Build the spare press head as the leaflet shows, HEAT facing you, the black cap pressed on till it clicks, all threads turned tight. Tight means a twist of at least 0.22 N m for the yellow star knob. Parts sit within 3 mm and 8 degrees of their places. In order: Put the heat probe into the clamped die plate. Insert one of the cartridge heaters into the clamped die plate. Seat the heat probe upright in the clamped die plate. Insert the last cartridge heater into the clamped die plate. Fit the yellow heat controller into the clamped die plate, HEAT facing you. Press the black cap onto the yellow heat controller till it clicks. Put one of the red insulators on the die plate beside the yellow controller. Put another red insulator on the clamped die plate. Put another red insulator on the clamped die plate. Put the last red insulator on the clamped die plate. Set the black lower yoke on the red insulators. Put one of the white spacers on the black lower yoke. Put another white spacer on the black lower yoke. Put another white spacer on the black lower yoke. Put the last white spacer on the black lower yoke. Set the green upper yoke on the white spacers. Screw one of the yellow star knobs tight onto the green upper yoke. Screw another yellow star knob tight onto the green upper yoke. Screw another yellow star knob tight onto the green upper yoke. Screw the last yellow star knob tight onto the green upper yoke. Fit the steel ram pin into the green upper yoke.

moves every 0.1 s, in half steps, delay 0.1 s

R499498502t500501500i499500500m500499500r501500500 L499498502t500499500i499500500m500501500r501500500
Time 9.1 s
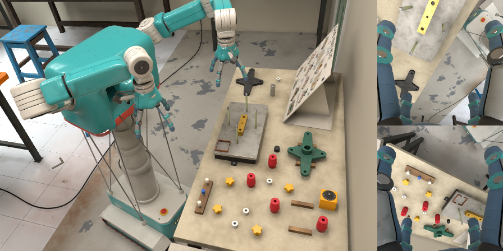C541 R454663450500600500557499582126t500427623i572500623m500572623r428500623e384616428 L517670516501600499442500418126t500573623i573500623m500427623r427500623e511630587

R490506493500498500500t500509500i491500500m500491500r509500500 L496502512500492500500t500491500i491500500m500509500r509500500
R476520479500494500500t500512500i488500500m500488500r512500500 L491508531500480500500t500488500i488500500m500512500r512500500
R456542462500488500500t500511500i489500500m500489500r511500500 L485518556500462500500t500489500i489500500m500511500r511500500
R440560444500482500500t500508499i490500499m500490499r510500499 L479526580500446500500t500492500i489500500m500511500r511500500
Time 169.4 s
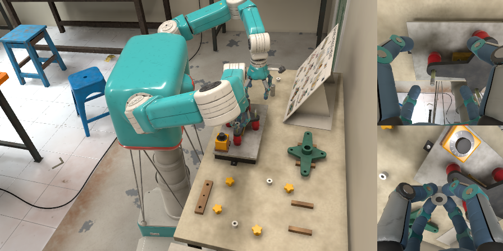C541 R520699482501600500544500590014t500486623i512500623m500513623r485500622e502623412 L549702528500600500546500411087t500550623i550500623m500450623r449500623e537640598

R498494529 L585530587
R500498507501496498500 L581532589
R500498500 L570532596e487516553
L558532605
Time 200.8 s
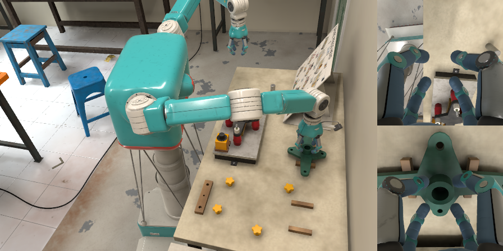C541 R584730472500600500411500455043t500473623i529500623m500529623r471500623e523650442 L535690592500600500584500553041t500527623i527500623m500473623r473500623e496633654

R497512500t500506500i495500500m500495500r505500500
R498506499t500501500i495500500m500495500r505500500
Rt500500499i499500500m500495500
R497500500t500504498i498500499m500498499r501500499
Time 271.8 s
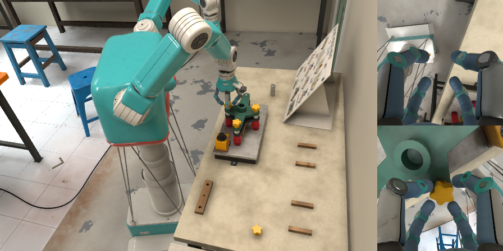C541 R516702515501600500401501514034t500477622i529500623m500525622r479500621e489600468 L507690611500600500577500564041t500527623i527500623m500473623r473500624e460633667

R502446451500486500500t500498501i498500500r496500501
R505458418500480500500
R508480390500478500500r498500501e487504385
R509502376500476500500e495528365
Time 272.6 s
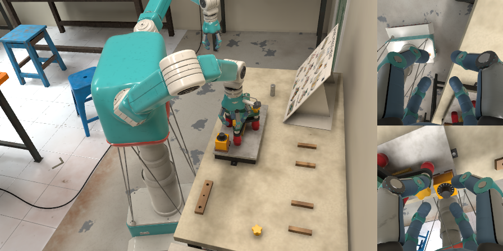C541 R519697475501600501401501484041t500473623i528500623m500527623r473500623e483607425 L507690611500600499577500564041t500527623i527500623m500473623r473500624e460633667

R509536376500476500500e457570404
R509538376498476499500e450568417
R511540377498476499500
R511540377500476500500
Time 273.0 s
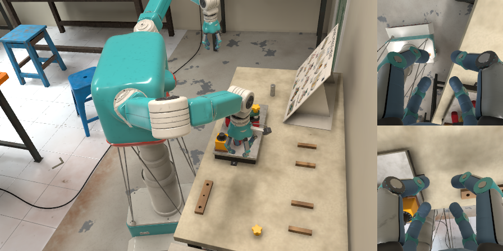C541 R521705448501600501406501466041t500473623i528500623m500527623r473500623e474622403 L507690611500600499577500564041t500527623i527500623m500473623r473500624e460633667

R509540379500474500500
R508540378499474502500
R508542378497474500500
R509544379498476499500
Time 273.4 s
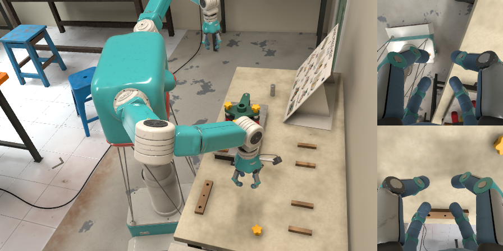C541 R523715422500600501414500450041t500473623i528500623m500527623r473500623e464632393 L507690611500600499577500564041t500527623i527500623m500473623r473500624e460633667

R508546383500476500500
R507544395500476500500
R505538421500480500500
R505526451498488499500
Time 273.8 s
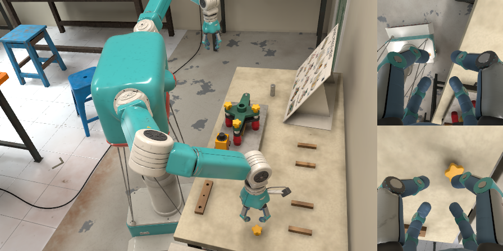C541 R525725398500600501423500436041t500473623i528500623m500527623r473500623e461637390 L507690611500600500577500564041t500527623i527500623m500473623r473500624e460633667

R501512478498494499500
hold
hold
hold
hold
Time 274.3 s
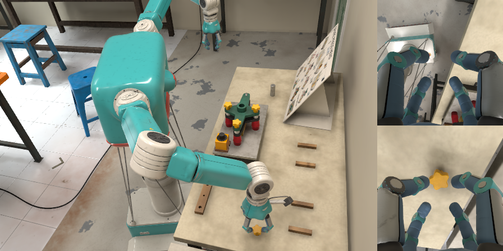C541 R526728394500600500426500433041t500473623i528500623m500527623r473500623e462639389 L507690611500600500577500564041t500527623i527500623m500473623r473500624e460633667

R502498501t500496500i504500500m500504500r496500500
R506498502
Ri503500500
hold
hold
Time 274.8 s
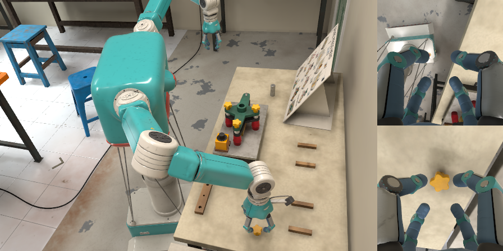C541 R527728394500600500426500433048t500469623i531500623m500531623r470500623e463639390 L507690611500600500577500564041t500527623i527500623m500473623r473500624e460633667

hold
R498508499500502500500t500505500i494500500m500495500r506500500
R498520499
R497528500t500505500e508516499
R499530502t500505500i494500500m500495500r506500500
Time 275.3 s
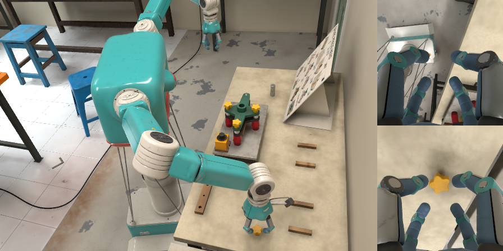C541 R527730394500600500425500434043t500472623i528500623m500529623r472500624e463640390 L507690611500600500577500564041t500527623i527500623m500473623r473500624e460633667

R499528502t500505500i494500500m500495500r506500500
R500520500t500505500i494500500r506500500
R498514499t500505500i494500500m500495500r506500500
R500506500t500505500i494500500m500495500r506500500
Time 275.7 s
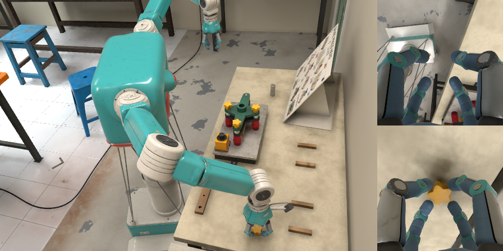C541 R527736394500600500425500434032t500478623i522500624m500523623r478500624e466642390 L507690611500600500577500564041t500527623i527500623m500473623r473500624e460633667

R499502502t500505500i499500499m500501500r501500499
Rt500502499i494500497m500495498r506500497
Rt500505497i489500494m500489495r511500494
R498500499t500506496i486500494m500485494r513500494
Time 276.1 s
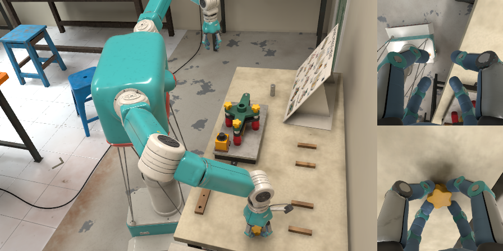C541 R527737394500600500425500433028t500481623i520500623m500523623r481500623e466643390 L507690611500600500577500564041t500527623i527500623m500473623r473500624e460633667

Rm500486495
Rm500487495
R498496499i488501495m500488495
R499482502i488501495r511501495
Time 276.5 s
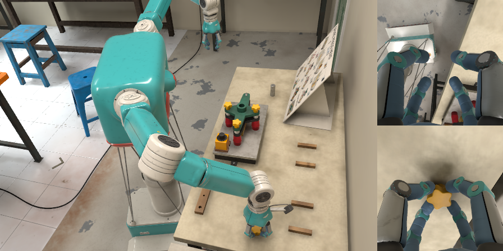C541 R527737394500600500425500433027t500482622i519500623m500522623r482500623e466643390 L507690611500600500577500564041t500527623i527500623m500473623r473500624e460633667

R500464507
R501440531
R502424560
R506424588
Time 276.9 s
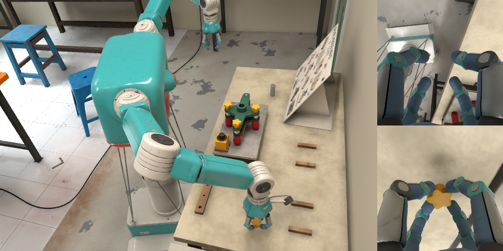C541 R527728398500600500425500433027t500482622i519500623m500522623r482500623e463641390 L507690611500600500577500564041t500527623i527500623m500473623r473500624e460633667

R508432604i488501495r511501496
R507442616i488501495r511501496e528474519
R506448620i488501495m500487495r511501496e539470528
R508452622500496500500i488502495r511502495
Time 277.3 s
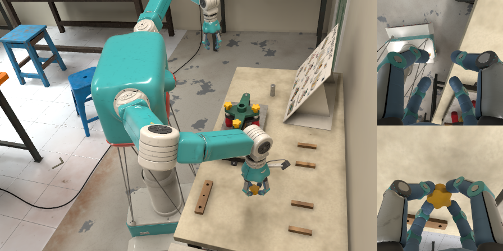C541 R528715421500600500425500433027t500482622i519500623m500522623r482500623e465636392 L507690611500600500577500564041t500527623i527500623m500473623r473500624e460633667

R508456622500490500500i488502495r511502495
R506460620500474500500i488502495r511502495
R507464619500456500500i488502495r511502495
R507466619502446501500i488502495r511502495e561476559
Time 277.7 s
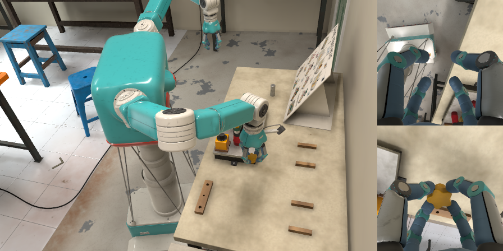C541 R530706447500600500435500424027t500482622i519500623m500522623r482500623e477630400 L507690611500600500577500564041t500527623i527500623m500473623r473500624e460633667

R507466619503446500500i488502495r511502495e559474568
R506466620501446498500i488502495r511502496
R506468620500446500500i488502495r511502496
R507470619500446500500t500505498i488502495r511502496
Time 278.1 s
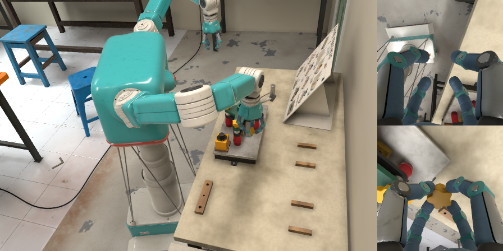C541 R532700473500600500471500404027t500482622i519500623m500522623r482500623e490625414 L507690611500600500577500564041t500527623i527500623m500473623r473500624e460633667

R508472622501446498500i488502495r511502495
R508474622501446498500i488502495r511502495e545496592
R506474620502446501500i488502495r511503495e540498599
R508476622500446500500i488503495m501487494r511503495e535504602
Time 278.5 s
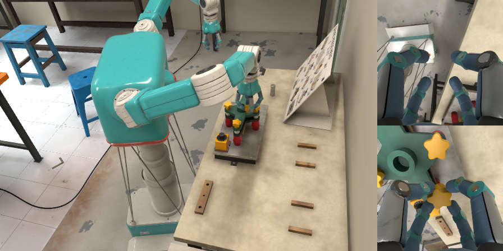C541 R534694499500600500511500401027t500482622i519500623m500522623r482500623e501624433 L507690611500600500577500564041t500527623i527500623m500473623r473500624e460633667

R508482622501446498500i488503494m501487494r511503495e528510605
R507492619501448498500i488503494m501487494r511503495
R506500610500452500500i488503495m501487495r511503495
R504514581500460500500i488503495m501487495r511503495
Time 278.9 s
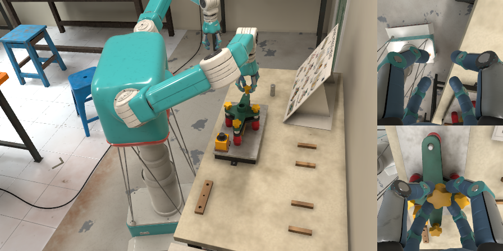C541 R535692525500600500548500412027t500482622i519500623m500522623r482500623e507626455 L507690611500600500577500564041t500527623i527500623m500473623r473500624e460633667

R501524548501472498500i488503495m501487495r511503495
R500516520503486500500i487503495m501487495r511503495
Ri487503495m501487495r511503495
R498498499i487503494m501487494r511503495
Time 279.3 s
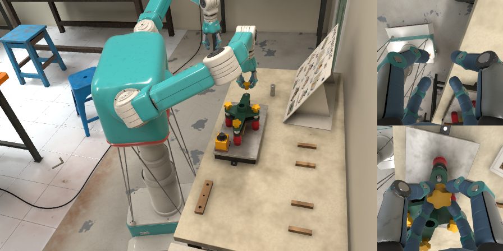C541 R536696535500600500563500422027t500482622i519500623m500522623r482500623e510631467 L507690611500600500577500564041t500527623i527500623m500473623r473500624e460633667

R498498499i488503494m501486494r511503495
Ri488503494m501486494r511503495
Ri488503495m501487494r511503495
R497502500i488503495m501487494r511503495
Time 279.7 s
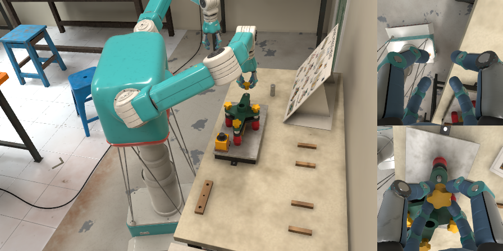C541 R536696535500600501563501422027t500482622i519500623m500522623r482500623e510631467 L507690611500600500577500564041t500527623i527500623m500473623r473500624e460633667

R497512500498500499500t500504498i488503495m501487494r511503495
R499518502i488503495m501487495r511503495
R499516502i488503495m501487495r511503495
R497514500i488503495m501487495r510503495
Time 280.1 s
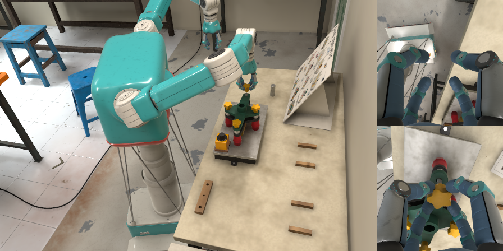C541 R536699535500600500562500422027t500482622i519500623m500522623r482500623e510632467 L507690611500600500577500564041t500527623i527500623m500473623r473500624e460633667

R497512500i488503495m501487494r510503495
R497510500499500502500i488503494m501486494r510503495
R497512500i487503494m501486494r510503495
R498510499i488503495m501487495r510503496
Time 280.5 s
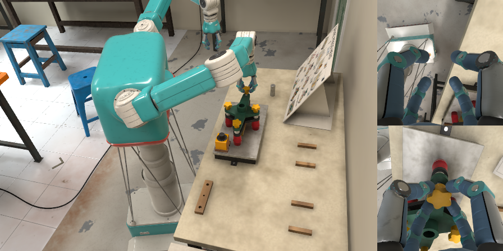C541 R536702535500600500562500422027t500482622i519500623m500522623r482500623e511634468 L507690611500600500577500564041t500527623i527500623m500473623r473500624e460633667

Ri488503495m501487494r511503495
Ri488503495m501487494r511504495
Ri488504495m501487495r511504496
Ri488504495m501487495r510504496
R498498499500512500500i488504495m501487495r510504496
R498500499500534500500i488504495m501487495r511504496
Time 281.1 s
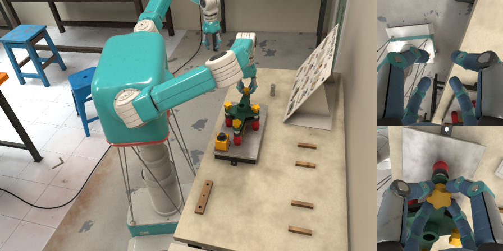C541 R535703535500600500562500422027t500481622i519500623m500522622r481500623e511635468 L507690612500600500577500564041t500527623i527500623m500473623r473500624e460633667

R501500498500564500500i488504495m501487495r510504496
R501500498500594500500i488504495m501487495r510504496e493480510
R500500497498614499500i488504495m501487495r510504496
R500500497498620499500i488504495m501487495r510504496
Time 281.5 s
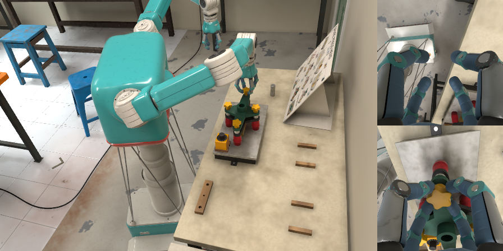C541 R536703535499600500523500403027t500481622i519500623m500522623r482500623e510633469 L507690611500600500577500564041t500527623i527500623m500473623r473500624e460633667

R500498497500596500500i488504495m501487494r510504495
R498494499500548500500i488504495m501487494r510504495
R498492499i488504495m501487495r510504496
Ri488504495m501487495r510504496
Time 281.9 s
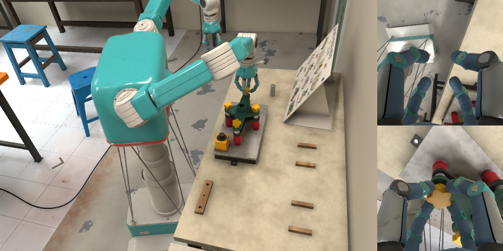C541 R536703535499600500460500408027t500481622i519500623m500522622r481500623e508629470 L507690611500600500577500564041t500527623i527500623m500473623r473500624e460633667

Ri488504495m501487495r510504496
Rt500504499i487504495m501486494r511504496
Ri487504495m501486494r511504496
R492496501t500502499i494502497m501493497r505502498
R478498506t500500499i500500499m500500501r500500499
R470500500t500499500i501500500m500502500r498500500
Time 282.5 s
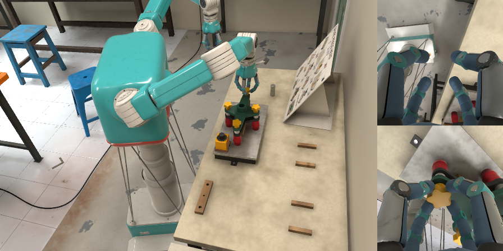C541 R536703535500600500460500408028t500481623i519500623m500522623r481500623e508629470 L507690611500600500577500564041t500527623i527500623m500473623r473500624e460633667

R470500487500500500500t500497500i500500499m500503500r496500500
R488502473m500502500
R520504467m500500499
R544504486t500507498i493500498m500499500
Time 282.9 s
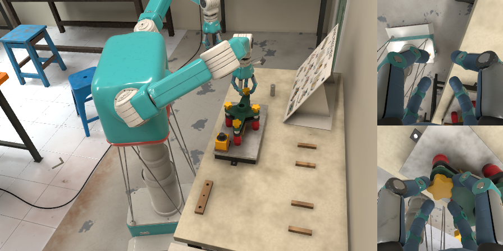C541 R533703533500600500460501409038t500472624i527500625m500524623r480500623e508627467 L507690612500600499577500564041t500527623i527500623m500473623r473500624e460633667

R544504521t500510497i497500499
R514500544t500508497
R476500545t500502499i501500500r510500498
R453498515t500499500i501500500r509500498
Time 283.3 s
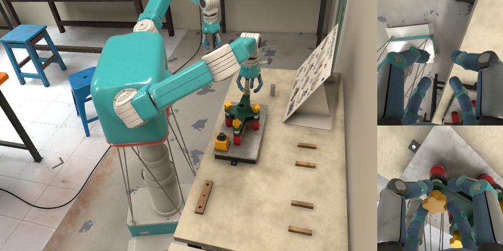C541 R539703535499600500460500408030t500480622i522500623m500523623r472500625e509631472 L506690611500600500577500564041t500527623i527500623m500473623r473500624e460633667

R450498477t500498501r504500499e493472470
R481498455t500498501i499500500m500493498r501500500e497480458
R521500456i493500498m500498499r499500500e504502468
R545502484i493500499e508520499
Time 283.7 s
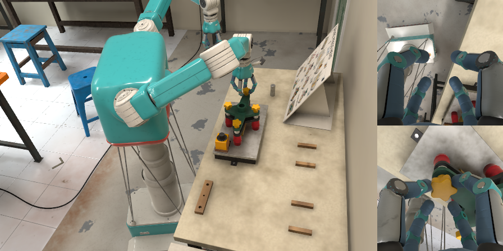C541 R532703533500600500460500408033t500477623i527500624m500523623r479500623e508627468 L507690612500600499577500564041t500527623i527500623m500473623r473500624e460633667

R547504518t500507498i497500499e506524535
R516500542t500507498i499500500e502518547
R478500546t500502499i501500500r509500498e495500534
R455500513r509500498
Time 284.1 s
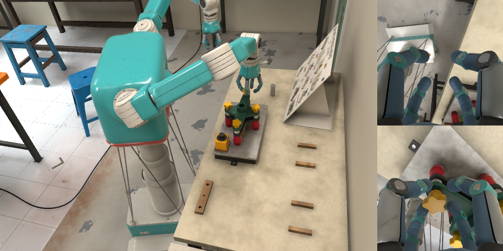C541 R539703536500600500460500408031t500478622i521500623m500523622r472500625e509630472 L506690611500600500577500564041t500527623i527500623m500473623r473500624e460633667

R450500477t500499500m500494499r504500499
R481498455m500494499r501500500
R521500456i494500498r499500500
R545500484i494500498m500499500
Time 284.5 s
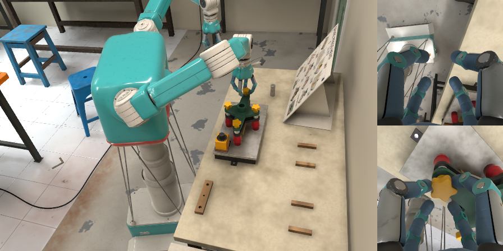C541 R532704533500600500460500408033t500477623i527500624m500523623r479500623e508627468 L507690612500600499577500564041t500527623i527500623m500473623r473500624e460633667

R547502518t500507498i497500499
R516500542t500507498i499500500m500501500
R478500546t500502499r509500498
R453498515i501500501r509500498
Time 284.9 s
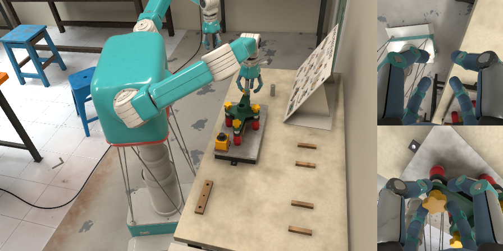C541 R539704535499600500460500408031t500479622i521500622m500523623r472500624e509631472 L506690611500600500577500564041t500527623i527500623m500473623r473500624e460633667

R449498478t500499500r504500499
R481498455t500499501m500493499r501500500
R522500454i493500498m500497500r499500500
R546500482i493500498m500499500
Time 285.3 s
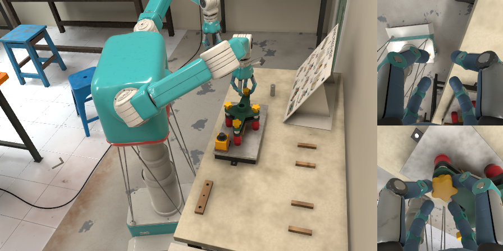C541 R532704533500600500460500408033t500477622i527500625m500524623r479500623e508627468 L507690612500600499577500564041t500527623i527500623m500473623r473500624e460633667

R547502518t500507498i497500499
R516500542t500507498
R479500544t500502499i501500500r509500498
R455498513r509500498
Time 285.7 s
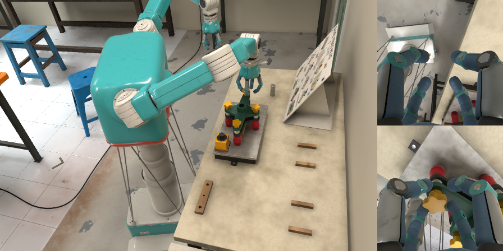C541 R539704536499600500460500408031t500479622i521500623m500523623r472500624e509631472 L506690611500600500577500564041t500527623i527500623m500473623r473500624e460633667

R449498478t500499500r504500499e492472471
R481498455m500494498r501500500e496478459
R521500456i493500498m500498499r499500500
R545500484i493500499
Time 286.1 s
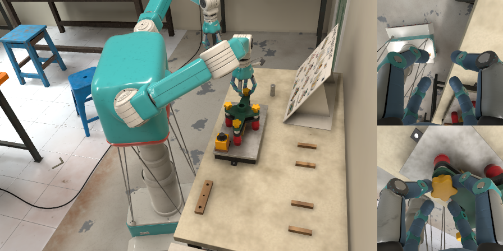C541 R532704533500600500460500408033t500477623i527500624m500523623r479500623e508627468 L507690612500600499577500564041t500527623i527500623m500473623r473500624e460633667

R548502516t500507498i497500499
R516500542t500507498i499500500
R479498544t500502499i501500500r509500498
R456498514r509500498
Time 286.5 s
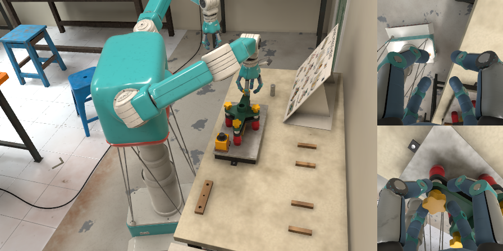C541 R538704536500600499460499408033t500479622i521500623m500526623r474500624e509630473 L507690611500600500577500564041t500527623i527500623m500473623r473500624e460633667

R451498478t500499500m500494499r504500499
R481498455m500494499r501500500
R520500455i493500498r499500500
R545500484t500501500i493500498m500499500
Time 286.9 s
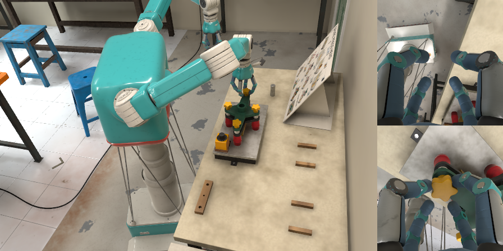C541 R532704533500600500460500408033t500477622i527500624m500523623r479500623e508627468 L507690612500600499577500564041t500527623i527500623m500473623r473500624e460633667

R549502518t500507498i497500499
R516500542t500507498i499500500m500501500
R477498543t500502499r509500498
R455498513r509500498
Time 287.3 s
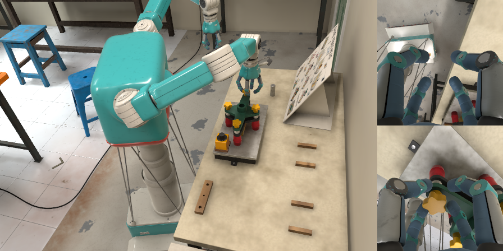C541 R539705535499600500460500408031t500478622i521500623m500523623r472500624e509631472 L506690611500600500577500564041t500527623i527500623m500473623r473500624e460633667

R451498478t500499501m500494499r504500500
R481496455i499500500m500494499r501500500
R521500456i493500498m500498499r499500500e503498470
R540500478i493500498r499500500
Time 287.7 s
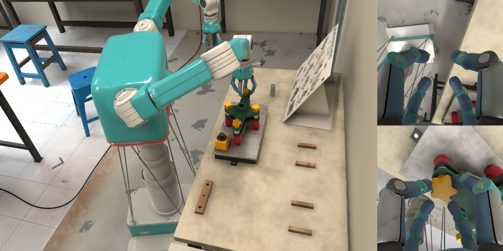C541 R532704533500600500460500408033t500477623i527500624m500523623r479500623e508628468 L507690612500600499577500564041t500527623i527500623m500473623r473500624e460633667

R534502501t500507497i497500499
R509500517t500508497i499500500m500501500
R491498518t500506498i501500501r505500499
R486496515t500501500r506500499
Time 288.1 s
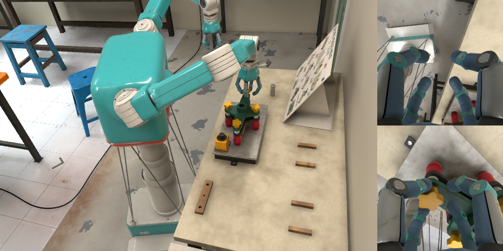C541 R537705532499600500460500408031t500478622i521500623m500523622r473500624e509630469 L506690611500600500577500564041t500527623i527500623m500473623r473500624e460633667

Ri501500500r505500498
Rr505500498
R491496508r505500499
Rr505500499
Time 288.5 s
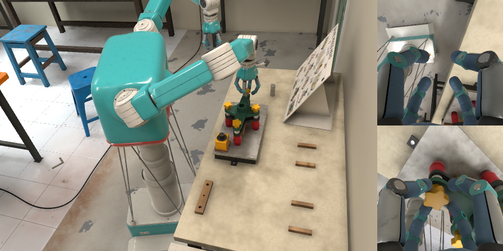C541 R536705534500600500459500409033t500477623i522500623m500523622r477500623e509629470 L507690611500600500577500564041t500527623i527500623m500473623r473500624e460633667

Rt500499500i495500500m500497501r501500500
Rr499500500
hold
Ri500500499m500495500
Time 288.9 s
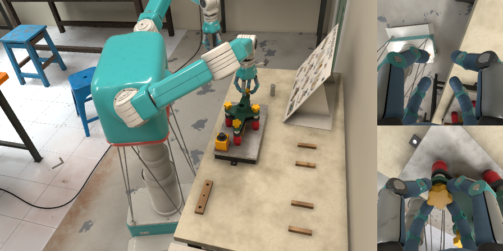C541 R536705534500600500460500409032t500476623i520500623m500522623r478500623e509629470 L507690611500600500577500564041t500527623i527500623m500473623r473500624e460632667

Rm500495500
Ri501500500m500495500
Rm500499500r501500500
Rt500507497i489500495m500489494r512500495
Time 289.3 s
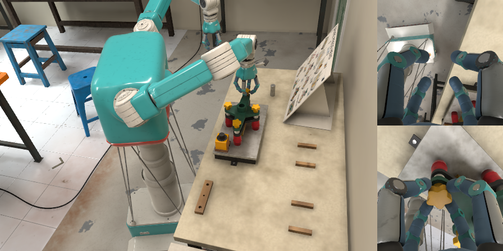C541 R536705534500600500460500409029t500476623i520500623m500518624r477500623e509629470 L507690611500600500577500564041t500527623i527500623m500473623r473500624e460632667

Rt500512495i481500491m500482490r519500491
Rt500511496i484500493m500484492r516500493
R500496500500516500500t500512495i483500492m500483491r517500492
R499496502500546500500t500514494i481500490m500481489r520500490
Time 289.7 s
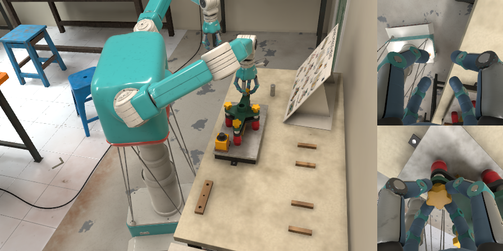C541 R536705534500600500458500409025t500478622i518500622m500516622r480500622e509629470 L507690611500600500577500564041t500527623i527500623m500473623r473500624e460633667

R499496502500568500500
R499496502500576500500t500516493i479500488m500479488r523500488
R499496502500572500500t500518491i476500486m500477485r525500485
R502496501500564497500t500520489i474500483m500474483r528500483
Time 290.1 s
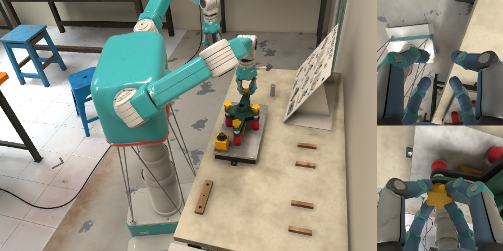C541 R535705534499600500418499443023t500478622i517500622m500515622r480500622e507626472 L507690611500600500577500564041t500527623i527500623m500473623r473500624e460632667

R502496501500558497500m500475483e489482514
R502496501500556500500i475500484
R503496502500556500500i478500486m500477484
R504496501500556500500
